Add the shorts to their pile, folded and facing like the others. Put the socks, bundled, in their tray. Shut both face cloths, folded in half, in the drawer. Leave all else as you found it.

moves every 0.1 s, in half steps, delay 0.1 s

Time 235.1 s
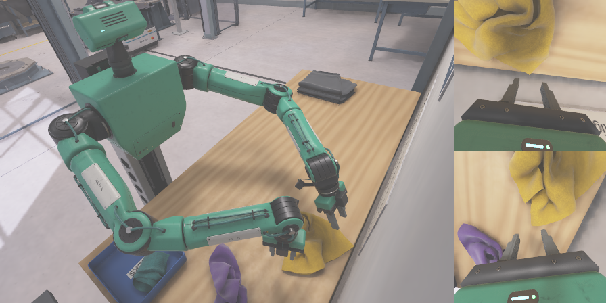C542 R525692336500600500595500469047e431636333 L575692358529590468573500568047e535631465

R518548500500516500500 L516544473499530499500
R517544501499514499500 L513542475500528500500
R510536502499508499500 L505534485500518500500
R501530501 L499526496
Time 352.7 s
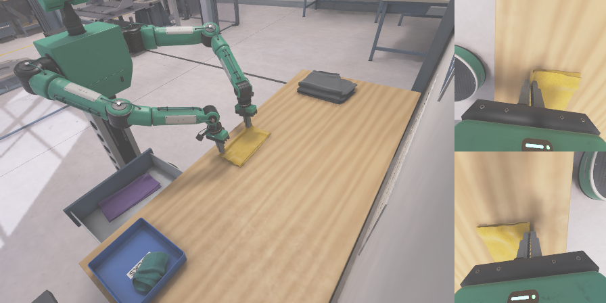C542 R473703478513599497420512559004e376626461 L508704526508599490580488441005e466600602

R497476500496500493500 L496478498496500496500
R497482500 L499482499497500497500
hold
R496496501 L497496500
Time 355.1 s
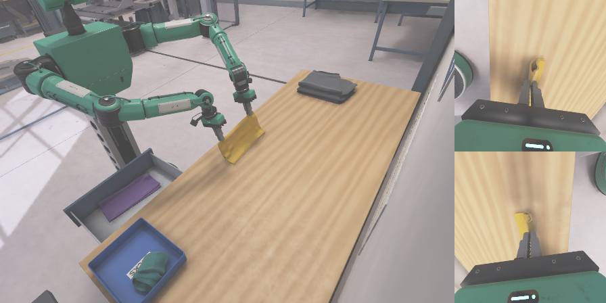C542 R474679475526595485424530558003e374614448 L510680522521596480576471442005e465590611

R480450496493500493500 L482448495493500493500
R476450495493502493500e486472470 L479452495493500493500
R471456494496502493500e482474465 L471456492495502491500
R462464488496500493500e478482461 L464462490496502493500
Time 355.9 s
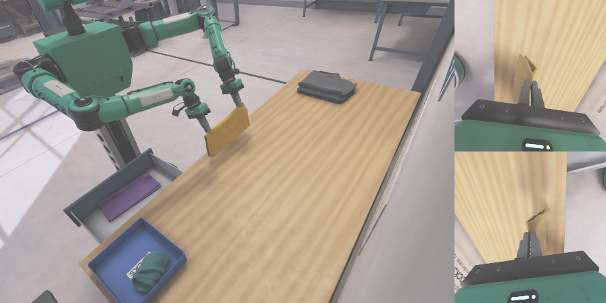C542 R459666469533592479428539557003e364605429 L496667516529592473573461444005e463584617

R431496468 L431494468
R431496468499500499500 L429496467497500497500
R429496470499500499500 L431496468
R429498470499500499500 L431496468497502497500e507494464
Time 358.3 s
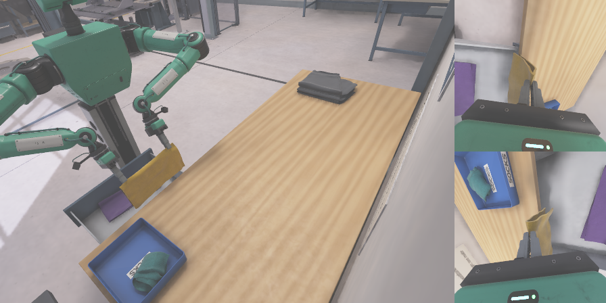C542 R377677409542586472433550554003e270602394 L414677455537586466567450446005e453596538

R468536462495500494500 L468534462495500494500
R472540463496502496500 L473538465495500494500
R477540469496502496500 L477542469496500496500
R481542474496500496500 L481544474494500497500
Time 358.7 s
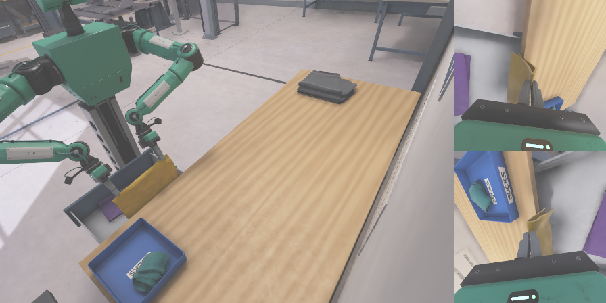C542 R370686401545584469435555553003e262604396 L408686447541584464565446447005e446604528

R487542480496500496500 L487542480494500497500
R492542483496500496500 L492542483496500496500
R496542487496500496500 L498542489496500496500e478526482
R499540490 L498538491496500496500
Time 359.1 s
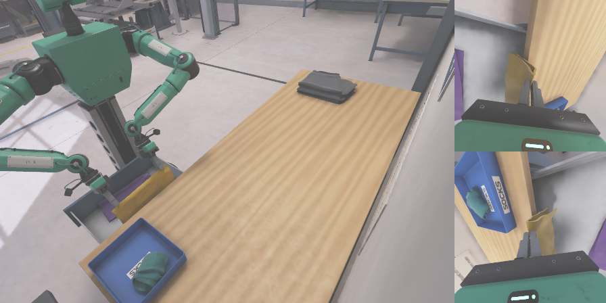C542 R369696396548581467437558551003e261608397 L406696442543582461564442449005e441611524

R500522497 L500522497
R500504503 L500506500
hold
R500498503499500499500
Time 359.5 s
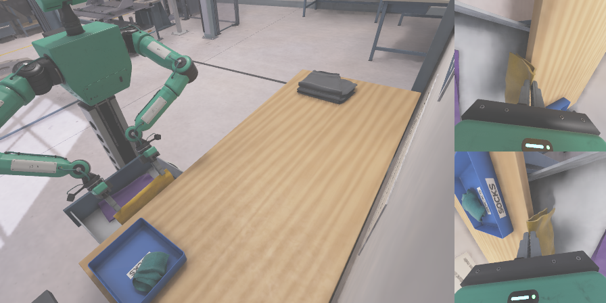C542 R369699396548581467437558551003e262610397 L406699441544581461563441450005e440613523

hold
L500498503
R500496503
hold
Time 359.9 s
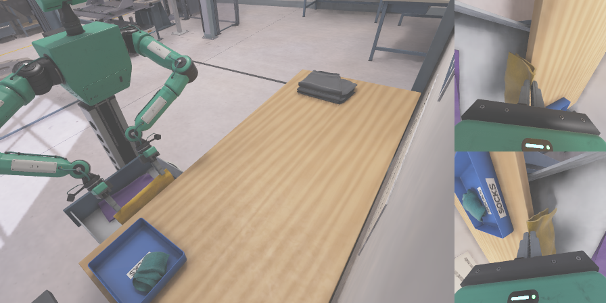C542 R369699396549581466437559551003e262610397 L406699441544581461563441450005e440613523

R501496504
R503496506 L501498504
L503498506
hold
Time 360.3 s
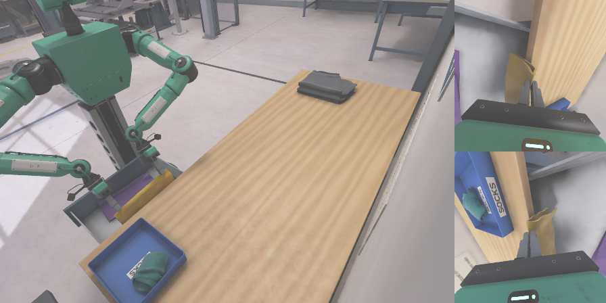C542 R369699396549581466437559551003e262610397 L406699442544581461563441450005e440613524

hold
hold
hold
hold
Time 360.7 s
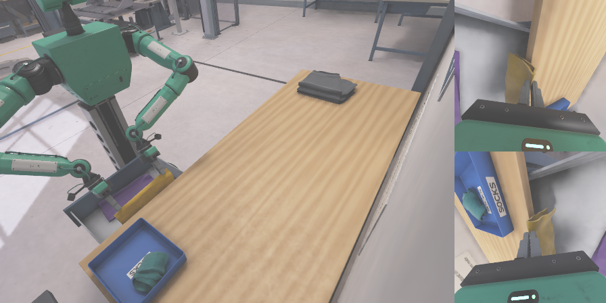C542 R369699396549581466437559551003e262610397 L407699442544581461563441450005e440613524

hold
hold
R503510500 L501510501
R504522499 L503522500
R504526499499500499500 L503528497499500499500
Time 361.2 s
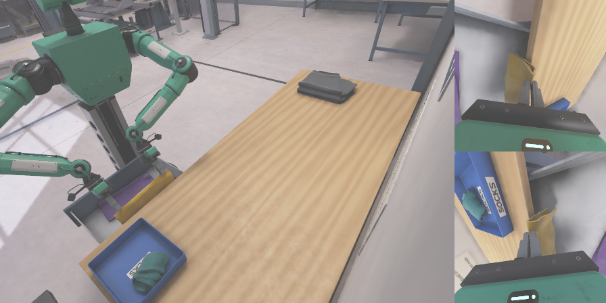C542 R369702396548581466437559551003e264611397 L407702442544581461563441450005e439615524

R504524499 L503526497
R501524501499500499500 L501524501499500499500
R498520504 L501520504
R494518508 L495518507
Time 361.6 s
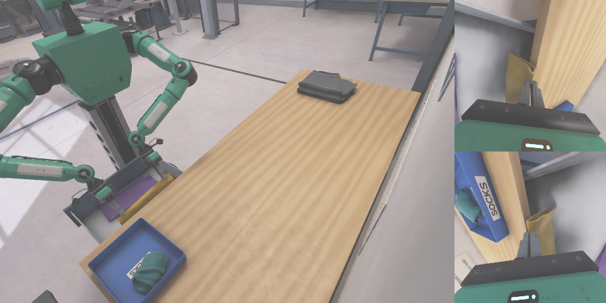C542 R370707395549580466438560551003e265615398 L407707441545580460563440450005e438619523

R491514511500500503500e507504499 L490516509501500501500
R487512512501500504500e509498498 L487512512503500503500
R485510513503500503500 L487510515501500504500
R485510516503500503500 L484512518501500504500
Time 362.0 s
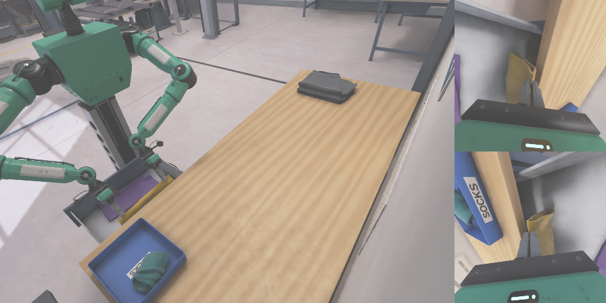C542 R368711397548581466437558551003e265615398 L405711443543581461564442449005e437621524

R481514517504500504500 L481514517503500503500e494506497
R479520519504500504500 L479520519504500504500
R476524522505500506500 L478524520505500506500
R475526523504500507500 L476528522505500506500
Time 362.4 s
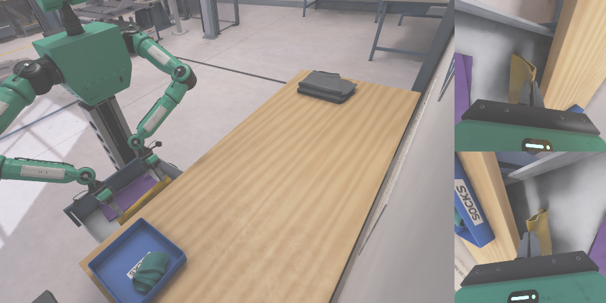C542 R364715401545584469435555553003e265616398 L401715447540584464566446448005e436624524

R475528523504500507500 L476528522505500506500
R475530523505500506500 L475530523504500507500
R475530523505500506500 L473528521504500507500
R475528523505500506500 L475528520505500506500
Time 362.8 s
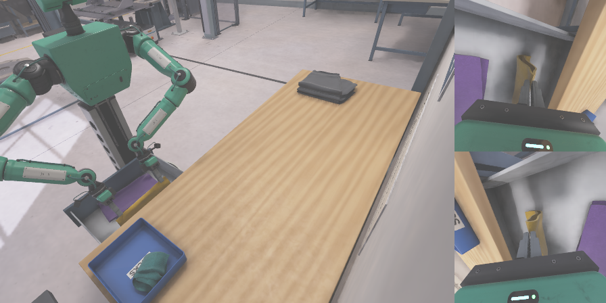C542 R358722405541587472432549555003e264618399 L395722451536587467568451446004e435629525

R475528523504500507500 L476528522505500506500e490516498
R475528523504500507500 L476528522505500506500
R476526522504500507500 L478526520507500507500
R476524522504500507500 L478526520507500507500
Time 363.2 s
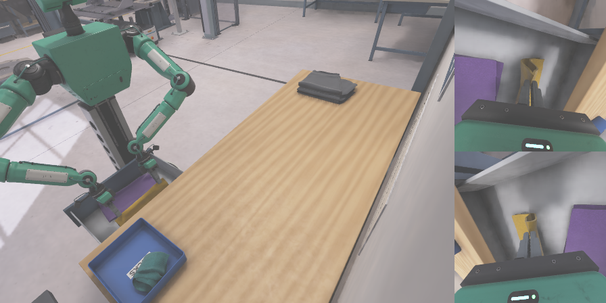C542 R352728410536590475430544556003e264620399 L390729455532590471570456444004e432633525

R476524522505500509500 L479524519508500506500
R476524522504502510500 L478524520507500505500
R478522520502502509500 L478524520507498505500
R478522520502500509500e513506499 L479524519507498507500
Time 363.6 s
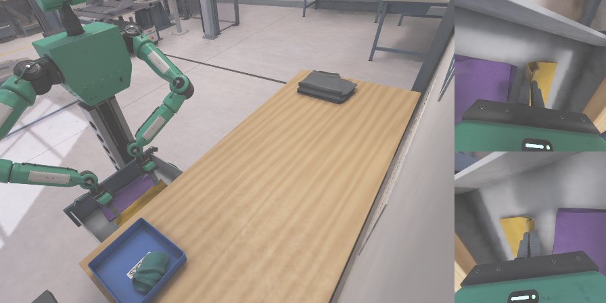C542 R347734414530593478428537558003e265623400 L385734459529593476572463442004e430637525

R478522520504500507500e513504499 L481522517507500507500
R488512514503500506500 L490512512
L495502507
R499498501
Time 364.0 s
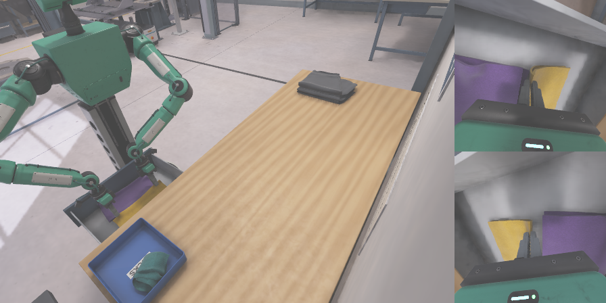C542 R344738417526595480426533559003e267623400 L382738462525594479574467441004e429639526

hold
hold
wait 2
R499500501
hold
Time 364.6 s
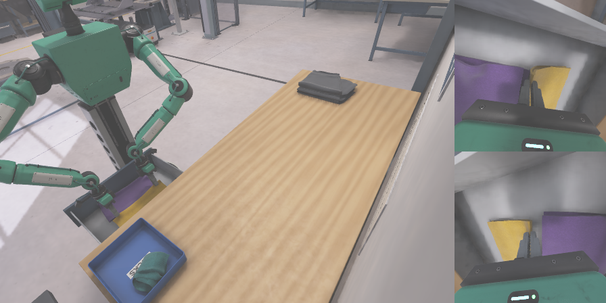C542 R344738417525595480426532559003e267623400 L382738462525595479574467441004e429639526

hold
hold
R498504504 L496504504501500501500
R497510506501500501500 L491508508
R495510507 L490508509501500501500
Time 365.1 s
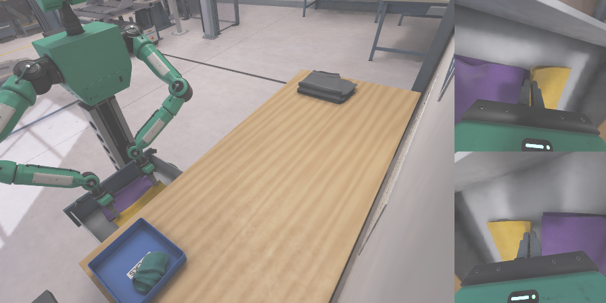C542 R343740417525595480426532559003e267624400 L381739462525595480574468441004e428640526

R495508507501500501508 L491506511501500501510
R494504505 L494502508501500501507
R494500505500500500519 L494498505500500500508
R494494505 L494494505
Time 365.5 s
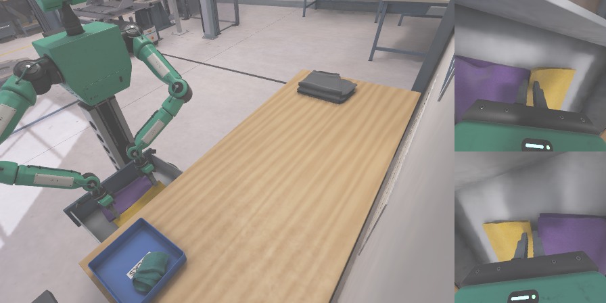C542 R342741418525595481426531559022e267625400 L379740464524595481574469440022e428641526

R494488505500500500503 L493490507500500500503
R494480508501500501500 L494482508503500503500e506488495
R491472511504500504503 L492474510504500504503e510482496
R490464509504500507500 L491468511503500506500e513482499
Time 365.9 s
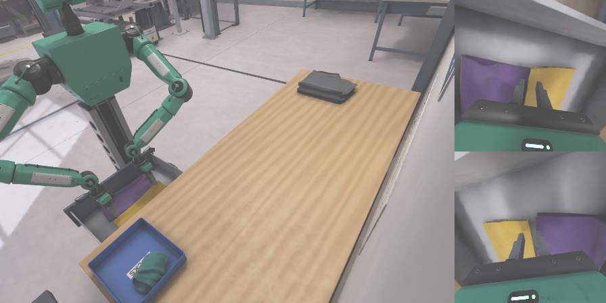C542 R340737419523596482425529560028e265622400 L378737465523596482575471440028e429638525

R491458508503500506500 L492462510503500506500
R494452505504500504500 L498452507504500504500
R500444503505500506500 L500444506505500506500
R501438501504500507500 L504440504505500506500
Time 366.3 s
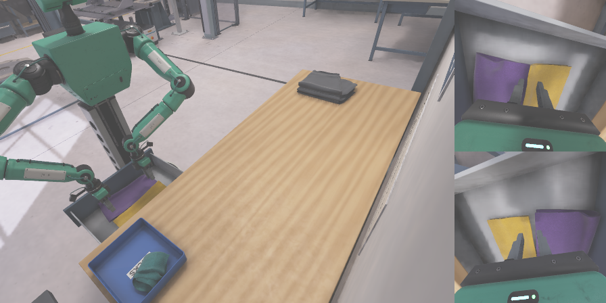C542 R339727420519597485424524561028e262616399 L377727466518597485576476439028e433633526

R503436500505500506503 L506438503505500506503
R503436500505500506500 L508436503505500506500e523458501
R503440500505500506500 L507440502504500504500
R501462499 L504462502503500503500
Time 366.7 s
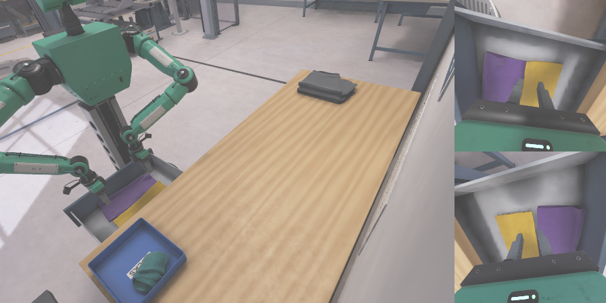C542 R340713419514598489423518562031e258609398 L379713466514598489577482438031e438625527

R501486501
hold
hold
L500498503
hold
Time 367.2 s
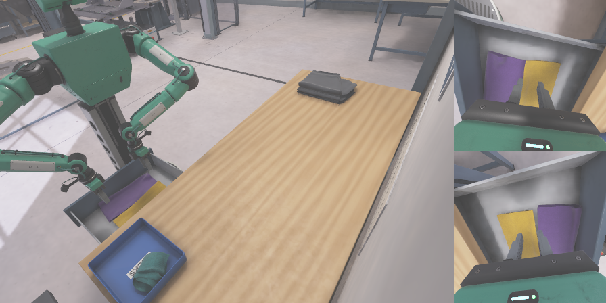C542 R340712419514598490423517562031e258609398 L379712466514598489577483438031e439624527

hold
Re507492496
R500488503e509486498 L500488503e500490500
R501470501e504474499 L500472503e500474500
R500458503e503464500 L500458503e500462500
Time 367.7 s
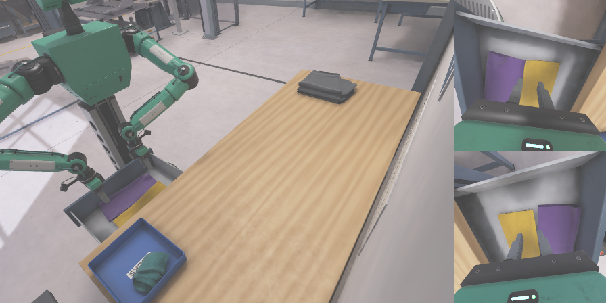C542 R340709419514598490423517562031e259605398 L379709466514598489577483438031e439621527

R498452504e501458499 L500452503e500458500
R498456504e501460499 L500456503e500460500
R500466500e504466499 L499466501e497466500
R500482500e507480499 L499482501e497480500
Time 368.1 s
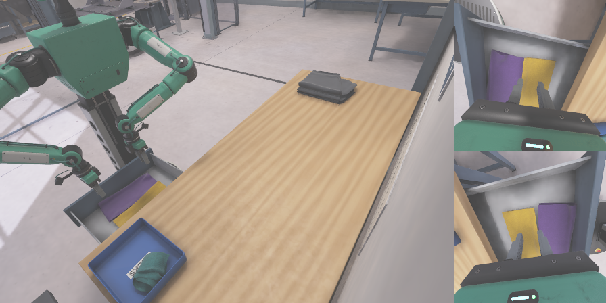C542 R340699419514598490423517562031e258596398 L379699466514598489577483438031e439612527

hold
hold
hold
hold
R483500532490500492500 L515484516497500500500
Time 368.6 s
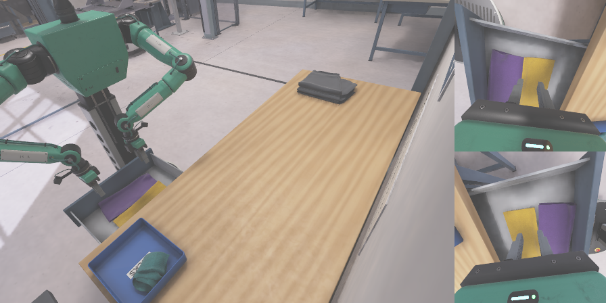C542 R340699419514598490423517562031e259595398 L379699466514598489577483438031e439611527

R465502559484502482503 L530470530493500498503
R458502570481502479500 L534462537492502497500
R460502572481500479500 L532464536494502497500
R463504569483500478500 L537466534494502497500
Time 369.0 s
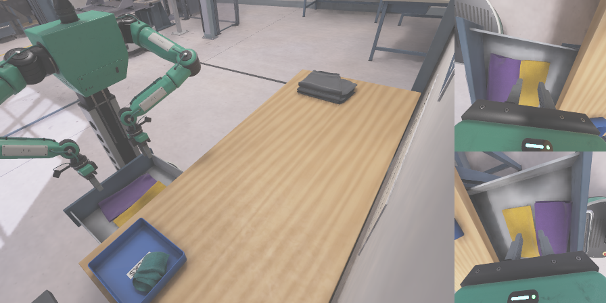C542 R333700431525594478427533559034e252600401 L385693472515598485576479438034e447606535

R464506568483502478500 L541468536494500497500e535470541
R464508570483500481500 L545470540494500497500e536466546
R465510572484500482503 L549470545494500497503
R467512571485500481500 L553472549495500494500
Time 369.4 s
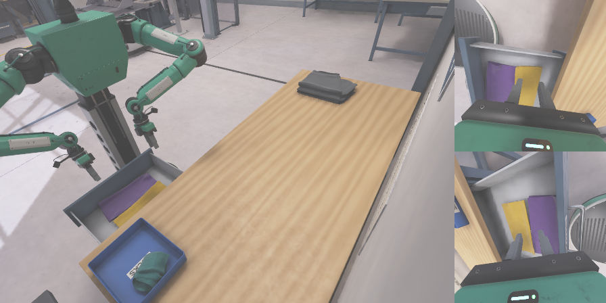C542 R325702446539586467433551554034e250611405 L394687480517597481575474439034e455600546

R467512573487498482500e515562519 L557474551495500494500
R467514573487498482500 L557474551496500496500
R470516571484500482500 L556474549496500496503
R471520564484500482500 L556476549495502494500e524468571
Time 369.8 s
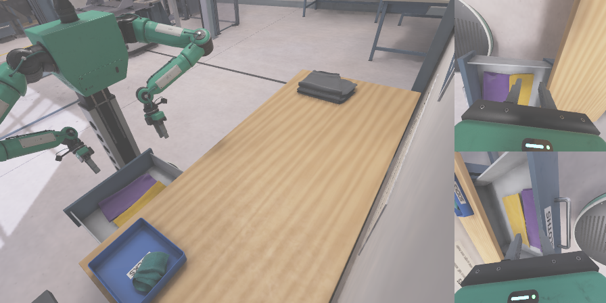C542 R317706464552574457442567546037e253626411 L408680492521595476574469440040e462594561

R475524558487500482500 L557478551495500494500
R482536546489500488500 L556480552496500496500
R489546532493500493500 L556484552496500496503
R495554521495500494500 L556486549496500496500
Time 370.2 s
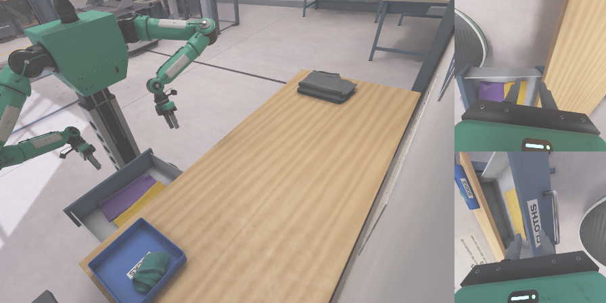C542 R313712473559565452449576541037e255640419 L419676502524593473573464441043e466588580

R498560513495500494500 L554488551497500494500e506476581
R499564511495500494500 L554488551497500494500e500478581
R499564511496498496500 L554488551497500494500e496480582
R499562511496498496500 L556488552496500496500e490482587
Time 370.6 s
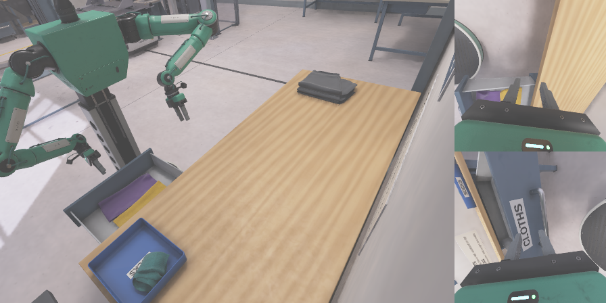C542 R313726476562560450453580537037e259649426 L432674513527592470571460442043e467583598

R499558511496500496500 L550488549497500497503
R507542502 L528492531
R516526488
R521520481
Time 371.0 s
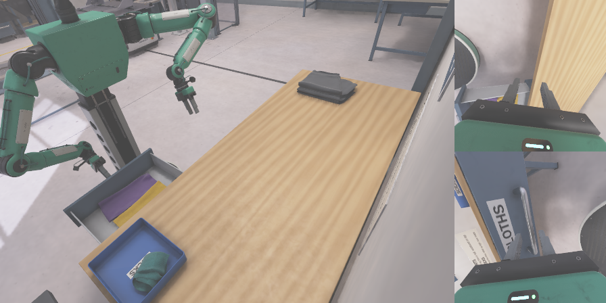C542 R314737477564557448455582535037e261654430 L440672521528591469570458443046e465581610

R521518481500500500497
R518516484 L499498501
R516512488 L499498501499500499500
R513512488 L499498501
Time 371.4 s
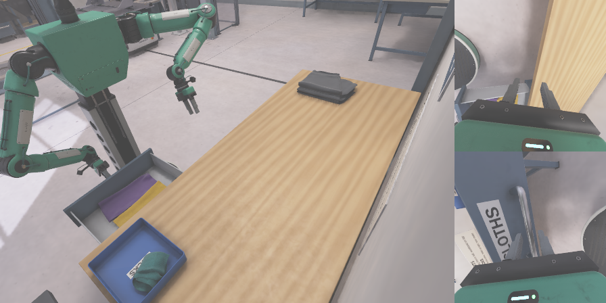C542 R319741473564557448455582535034e264655430 L440672520529591469570458443046e465581610

R512512489
R506506495
R501502499
hold
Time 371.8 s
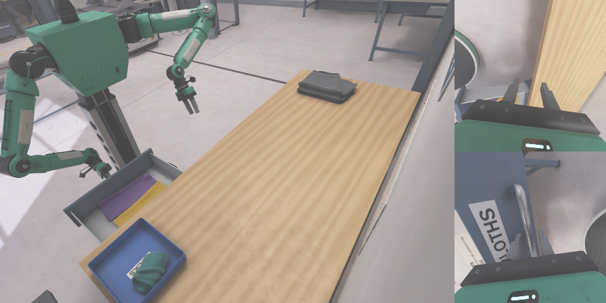C542 R321743471564557448455582535034e264655430 L440672520529590469570458443046e465581610

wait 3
L497498500
R497500500
L497500500
hold
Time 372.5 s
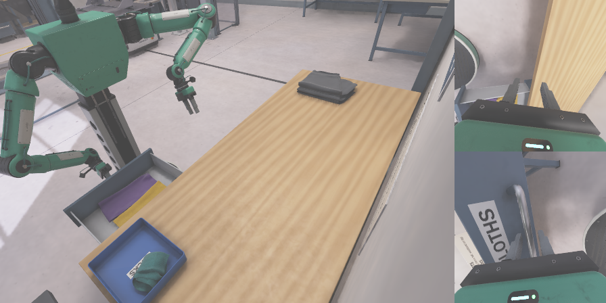C542 R321743471564557448455582535034e264655430 L440672520529590469570458443046e465581610

hold
hold
R499498501500500500466
hold
hold
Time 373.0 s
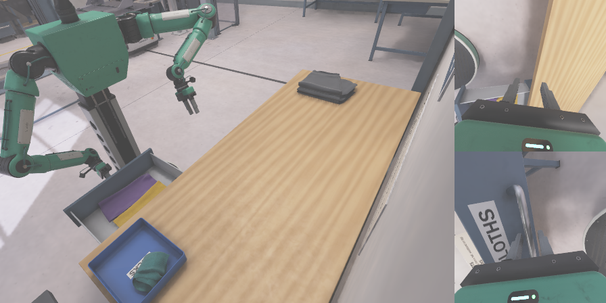C542 R321743471564557448455582535014e264655429 L440672520529590469570458443046e465581610

R497500500
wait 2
R500500500
R503500497
R507500493
R515500487e513492491
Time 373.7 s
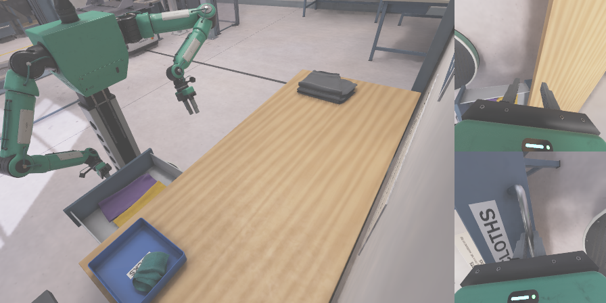C542 R321743471564557448455582535014e264654429 L440672520529590469570458443046e465581610

R522500480
R529500476
R532500473
R535500471
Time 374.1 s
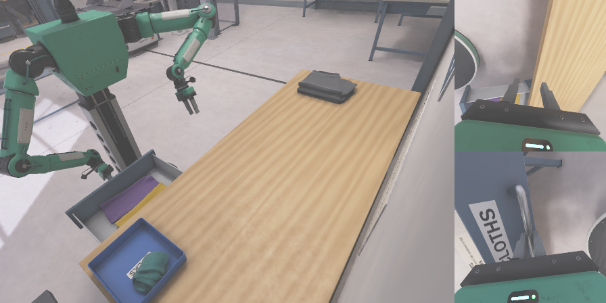C542 R327743466563557448455582535014e267653427 L440672520529590469570458443046e465581610

R538500468
R538498468e521490484
R538498468
R538498468
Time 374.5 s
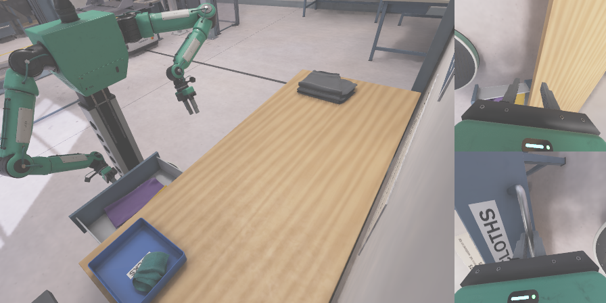C542 R336743459563558448454582535014e270651424 L440672520529590469570458443046e465581610

R535498471
R531498472
R528498474
R524498478
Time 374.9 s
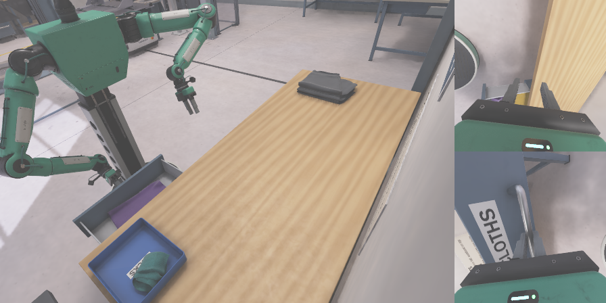C542 R341743455563558448454582535014e273650422 L440672520529590469570458443046e465581610

R518498484e515496492
R513498488
R509498492
hold
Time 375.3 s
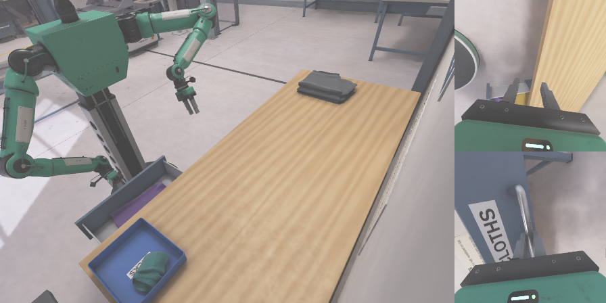C542 R344743452563558448454582535014e275649421 L440672520529590469570458443046e465581610

R502498496
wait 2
R505498493
R510498491
R518498484
